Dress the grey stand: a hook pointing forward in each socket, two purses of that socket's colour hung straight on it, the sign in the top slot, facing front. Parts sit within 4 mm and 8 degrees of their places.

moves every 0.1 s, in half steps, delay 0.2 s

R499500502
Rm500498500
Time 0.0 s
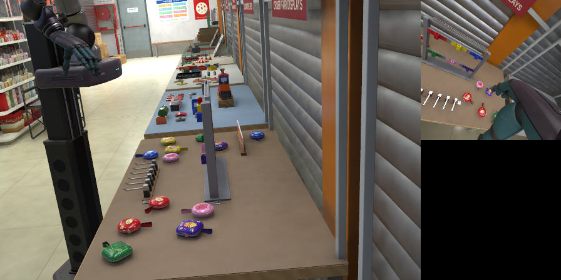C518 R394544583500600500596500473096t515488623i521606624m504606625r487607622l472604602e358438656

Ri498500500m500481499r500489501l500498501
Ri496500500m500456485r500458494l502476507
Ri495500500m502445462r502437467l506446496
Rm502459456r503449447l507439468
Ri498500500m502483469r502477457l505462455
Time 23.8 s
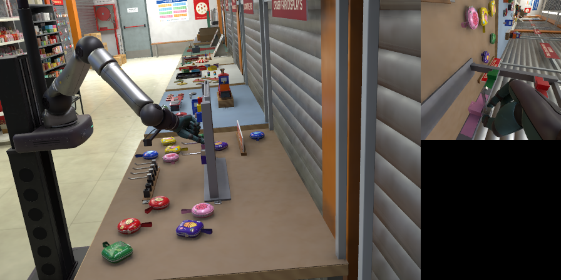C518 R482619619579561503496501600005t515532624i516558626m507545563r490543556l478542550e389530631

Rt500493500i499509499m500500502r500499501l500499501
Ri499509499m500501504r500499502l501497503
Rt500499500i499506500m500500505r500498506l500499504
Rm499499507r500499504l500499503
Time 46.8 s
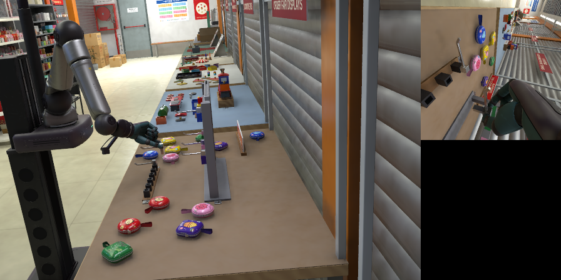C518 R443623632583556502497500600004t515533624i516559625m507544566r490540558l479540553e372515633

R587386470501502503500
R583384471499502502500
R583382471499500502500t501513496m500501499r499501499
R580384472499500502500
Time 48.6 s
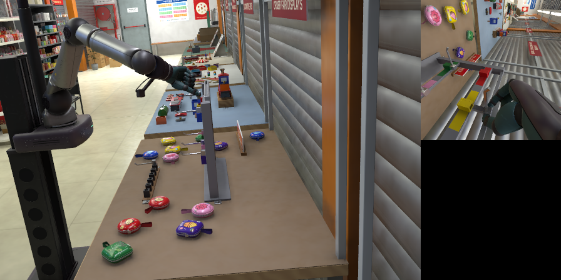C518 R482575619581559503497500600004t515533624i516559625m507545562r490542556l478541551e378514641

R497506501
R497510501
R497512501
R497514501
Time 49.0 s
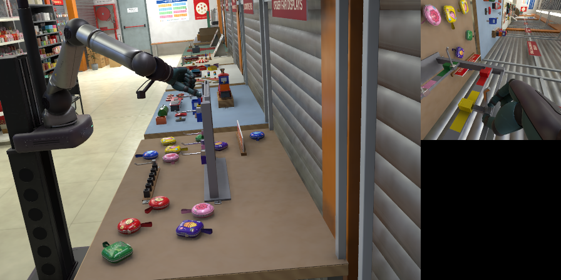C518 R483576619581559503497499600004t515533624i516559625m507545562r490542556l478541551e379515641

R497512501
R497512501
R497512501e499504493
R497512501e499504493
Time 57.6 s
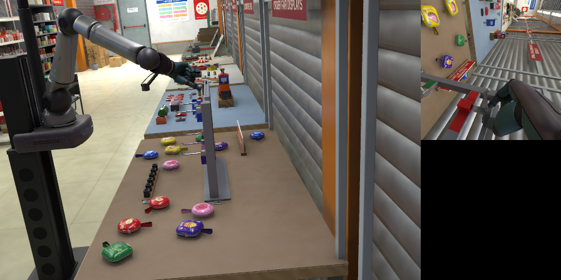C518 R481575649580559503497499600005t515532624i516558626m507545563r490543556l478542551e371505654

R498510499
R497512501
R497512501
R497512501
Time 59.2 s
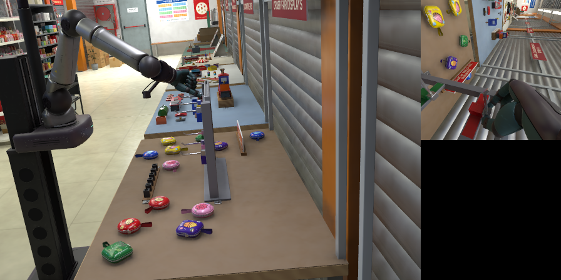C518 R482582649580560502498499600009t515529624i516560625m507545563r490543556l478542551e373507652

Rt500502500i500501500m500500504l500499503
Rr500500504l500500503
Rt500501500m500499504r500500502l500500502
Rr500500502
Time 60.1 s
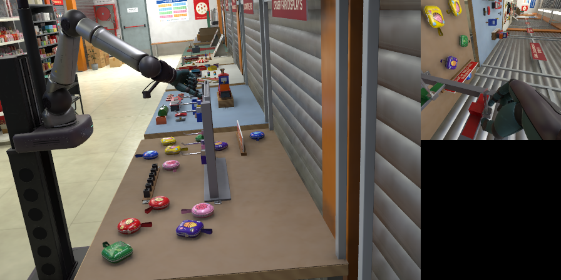C518 R482582649580560502498499600014t515526624i515568626m507542573r490541565l478540558e373507652

R442462503508516508500t500475500i500524500
R433464512516536518500i500514499
R438480523527554527500
R446498529535564530500
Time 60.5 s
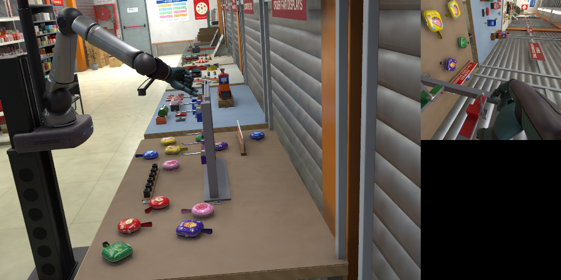C518 R476579649579561501500498600050t515503625i515592626m506543574r490541566l479539560e368503655

R457514534537568529500
R464524537538570528500
R469530541538570528500
R471534542539570526500
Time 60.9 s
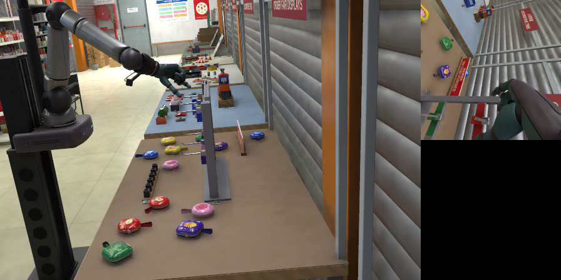C518 R466578653565575488537483591058t515497625i515596625m506543574r490541566l478539560e356497664

R475538542538572523500
R477540542536574522500
R479544543536574522500
R479544543534574522500
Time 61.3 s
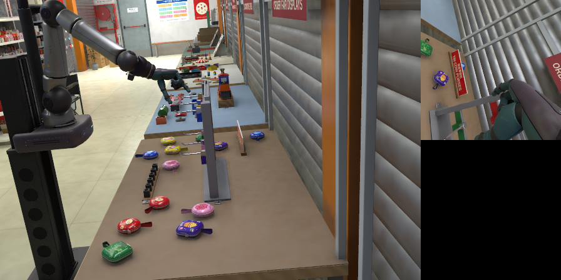C518 R461585660546587483574473561058t515497625i515596625m506543574r490541566l478539560e349495669

R479546543532574521500
R479546543529576519500
R481550544527576518500
R480552546524578519500
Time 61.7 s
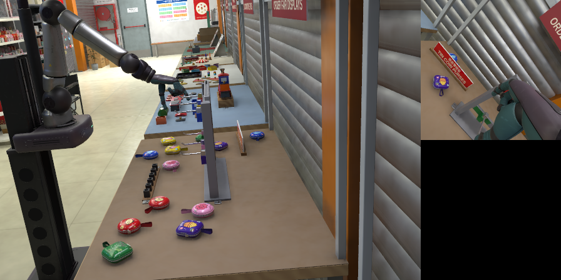C518 R457593668526596487596476516058t515497625i515596625m506543574r490541566l478539560e348495672

R482554547521580518500
R481556548518582519500
R480560550514582519500
R478562549509582519500
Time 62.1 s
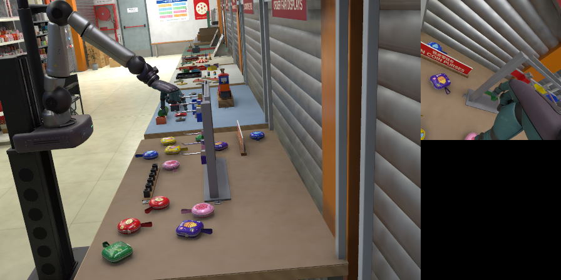C518 R453602677510599494594489467058t515497625i515596625m506543574r490541566l478539560e355496674

R479564552502582520500
R479566554499582522500
R480572557494582524500
R478576556491580525500
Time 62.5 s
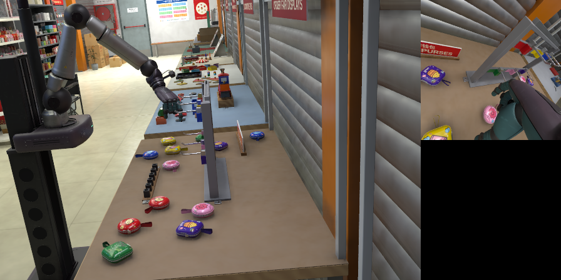C518 R449613686497600499566502425058t515497625i515596625m506543574r490541566l478539560e370502680

R478582556488574523500
R479586552486564522500
R483582543490544518500
R487572529493526510500e555570528
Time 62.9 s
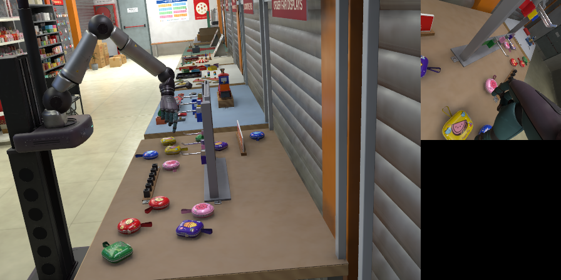C518 R446627697482598500522504403058t515497625i515596625m506543574r490541566l478539560e389515690

R492548514498512504500e531542514
hold
hold
hold
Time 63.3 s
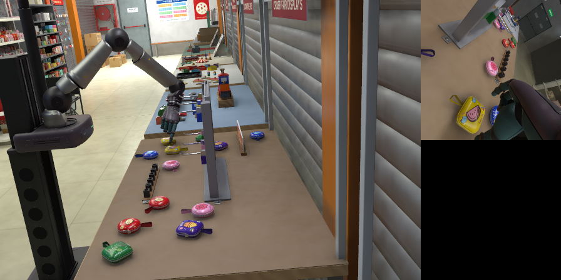C518 R443640703474597499501499400058t515497625i515596625m506543574r490541566l478539560e400528697

hold
hold
hold
R499498497
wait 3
Rt500499500i502502500m500500508
Rt500495500i505506500m499508528
Rt500493499i506507500m499535546
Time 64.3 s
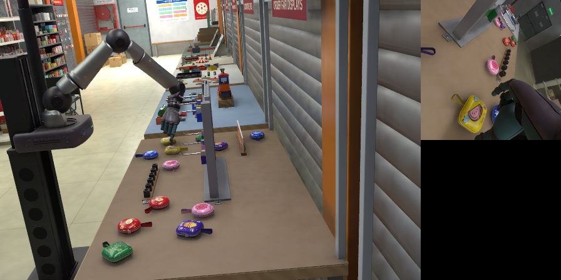C518 R443641703474597500500500400058t515497625i515596625m506543575r490541566l478539560e400528697

Rt500493498i507506499m500557540
Ri504503499m501547522
Rm501528503
Rm501513499
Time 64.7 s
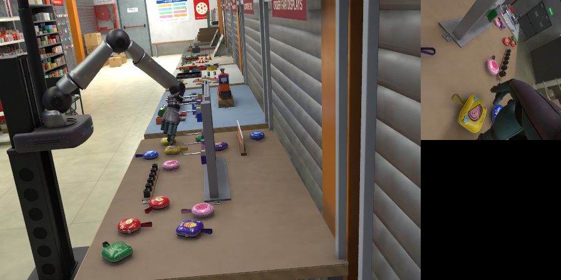C518 R443641703474597500500500400090t515490623i523603625m505586625r490541566l478539560e400528697

hold
hold
hold
hold
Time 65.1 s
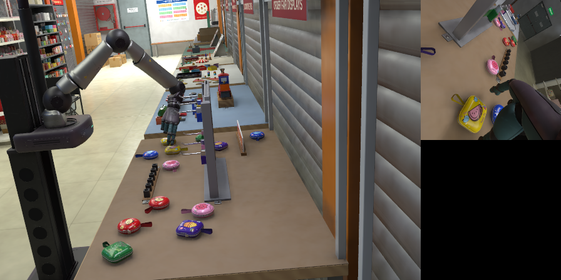C518 R443641703474597500500500400096t515488623i523602625m506606625r490541566l478539560e400528697

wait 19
R499524497t500509501i500496500m500494500
R500550496i500496500
R500566496t500507501m500494500
R499562497t500508501i501497499m500490501
R497542497t500513500i501497498m500487500
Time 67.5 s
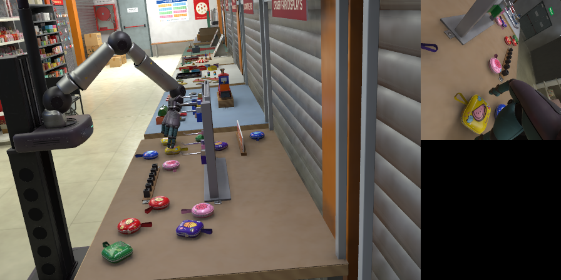C518 R443646703474597500500500400087t515496624i523596627m506601625r490541566l478539560e401531697

R496522498t500512500i501500498m500488500
Rt500505500i500511498m500495500
Rt500505501i500503501m500498500
R499500497t501519499i499488501m500491499r500500497l501501498
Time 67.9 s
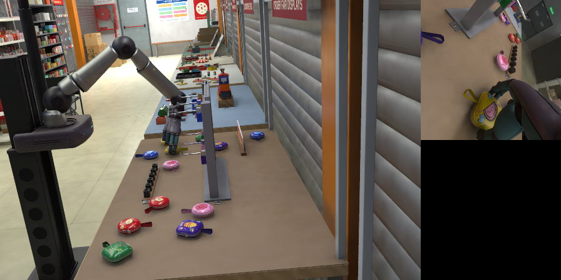C518 R443653703474597500500500400070t515507624i524594626m506589625r490541566l478539560e404536699

Rt502532496i499478501m500484498
Rt502534494i499481500m500481497r500500497l501500497
R499496497t502534493i499486499m500479496r500500497l500500497
R497476492i499486499r500500497
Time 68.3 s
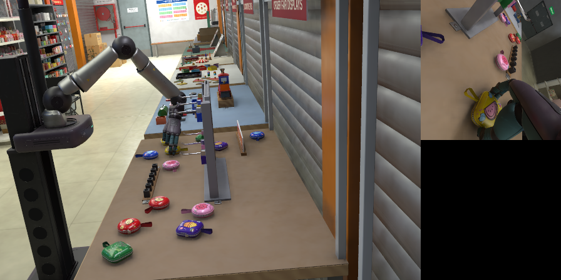C518 R443653703474597500500500400065t515510625i523590626m506589625r490541564l479540558e404536699

R495452482503500497500r500500497l500500498e483462475
R490430452515498487500t501532494i499487500m499480497r500500497l501501498
R488418423526496474500t501528495i499489500m499484498l501501498
R486414391541494461500t501524496i500491500m499486498r500501497l500501498
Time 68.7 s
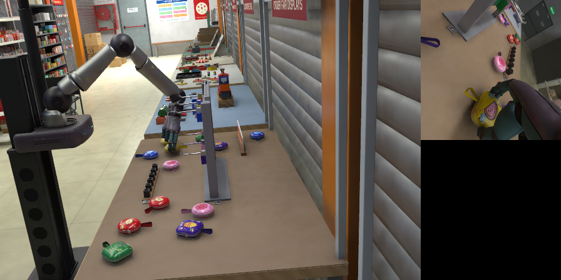C518 R443649701475597501500501400064t516510625i523589626m507589625r490540561l479540555e403533698

R486416376551494453500t500521497i500492500m500487498l500500498
R488420368556494446500t500519498i500493501m500488499l500501498
R490426369554496441500t500518498i500494500r499501498
R495434382545500441500t500517498l500501499
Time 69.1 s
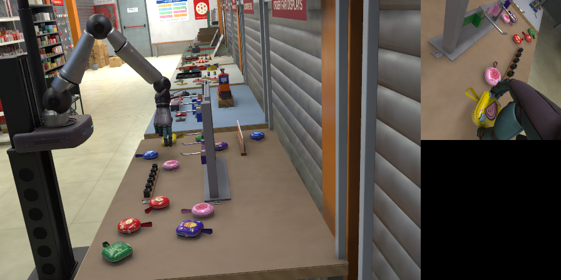C518 R442634684498597526507526404065t515510625i523590626m506589625r490541558l479541552e387512681

R497444396536502442500t500520497i500492500m500486498r500501499
R503448403527506442500t500524497i500490501m500484498r500501499e426478450
R504446397515514435500e439484460
R507442389505522428500t500525496i499490500e459490478
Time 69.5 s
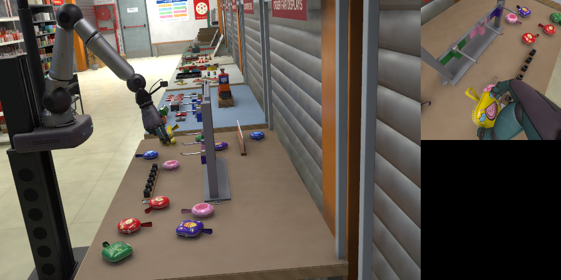C518 R442623665530581550520546414065t515510624i524590626m506589625r490542556l478542551e365500665

R508440388493528425500t501528496i499490500m500483497e489496500
R512440392482534427500e521504511
R519442397471540431500
R523444399464544436500t501527496
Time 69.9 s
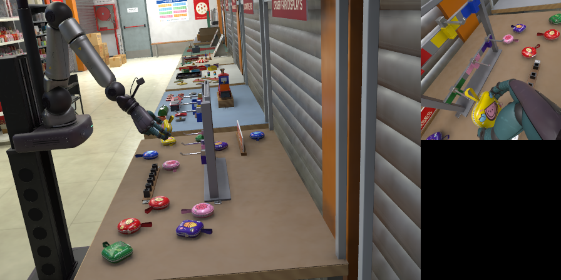C518 R445612645566559546528538412065t515510624i523589626m507589625r490543556l478542551e357498660

R527448403463544445500
R531456415465540454500t501526496i499491500m499484498
R538464434474528469500
R537474455484518482500
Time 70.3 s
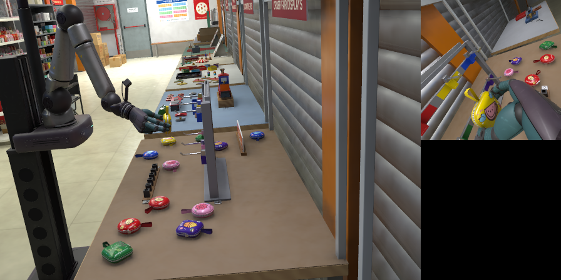C518 R450602626592536516513511401065t515509624i524589626m507589625r490543556l478542551e367501661

R525484474493508490500t502525497m500485498
hold
Rt501523497i500492500
Rm500486498
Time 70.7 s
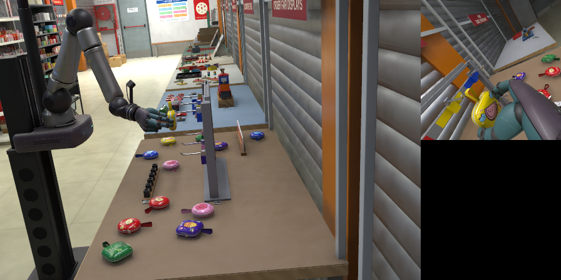C518 R456597618596526503503500400065t515510624i523589626m506589625r490543556l478542551e375506660

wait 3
R499498502
hold
hold
R497500501t500522497
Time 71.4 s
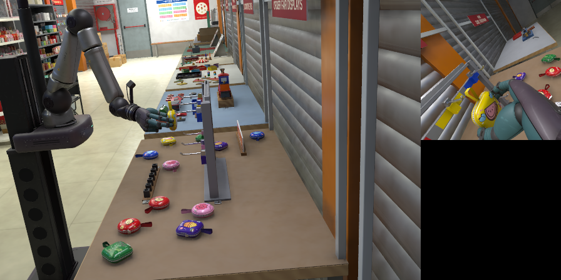C518 R456597618597526503503500400065t515510624i523589626m506589625r490543556l478542551e376506660

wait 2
R506498501498500504500
R514496502497502507500
R524494504497502507500
R529496504
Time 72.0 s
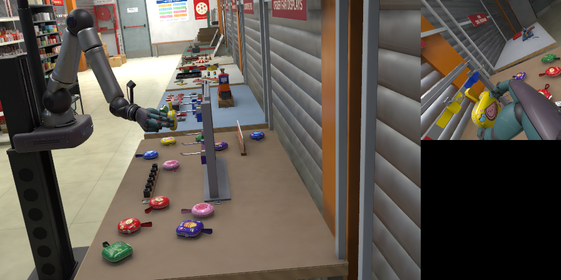C518 R456597618596526503503500400065t515509624i523589626m506589625r490543556l478542551e376506660

R531500503
R532504501
R532510501
R534510502
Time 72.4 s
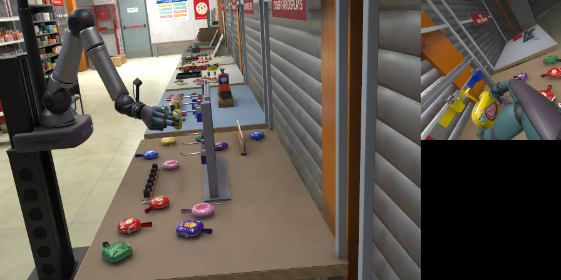C518 R461597619596530501502498400065t515509624i523589626m506589625r490543556l478542551e377506662

R539508502
R541504501500500496500
R543502501501500494500
R539504500501500492500
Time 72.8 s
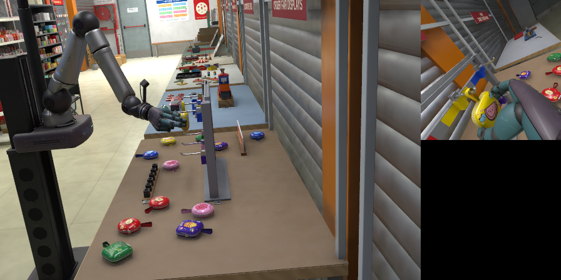C518 R468599619595530501502499400065t515509624i523589626m506589625r490543556l478542551e381509662

R526504500
R511504500
R500502500
R496504500t501516499i500494501m500490499
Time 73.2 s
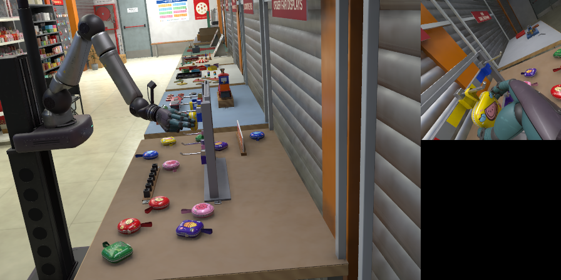C518 R475600619597526502502499400065t515509624i523589626m506589625r490543556l478542551e386512661

Rt500505500i500498500m500496500
Rt500499500i500501500m500501500
Rt500497500i500503500m500503500
Rt499496500i500505500m500505500
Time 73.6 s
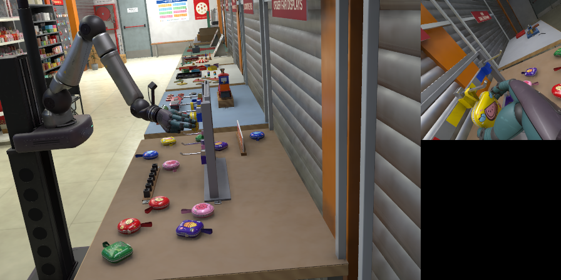C518 R475600619597526502502499400066t515509624i524590626m506589625r490543556l478542551e386513661

Rt499490500i500508500m500507500r500500503l500498504
Rt500493500i500503500m500503500r500499503l500499503
Ri500498500m499500500r500498507l501498506
Ri500496499m500498500r500499503l501499504
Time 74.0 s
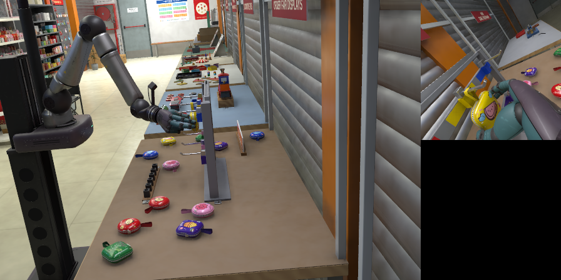C518 R475600619597526502502499400077t515503625i524596626m506594625r490543556l478541552e386513661

Rr500500502l500500503
Rr500500502l500500502
hold
Rr500500502
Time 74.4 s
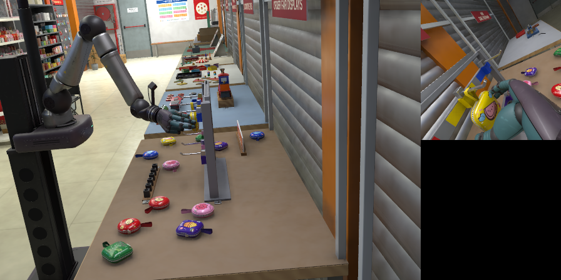C518 R475600619597526502502499400080t515499625i524593625m506594625r490541562l478540557e386513661

Rr500500502l501500501
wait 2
R474498500r500499501
R447496501497498501500t500498500i500503500m500502500
R427498518489486504500
R424500539479470508500m500502500
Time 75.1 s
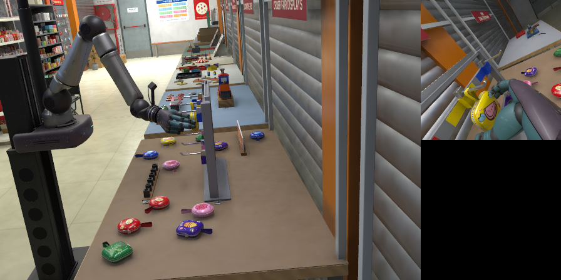C518 R475600619597526502502499400080t515499625i524594625m506594625r490541565l479539559e386513661

R435508554468452512500
R448510558459440515500
R458516560452434516500
R462518562450432515500
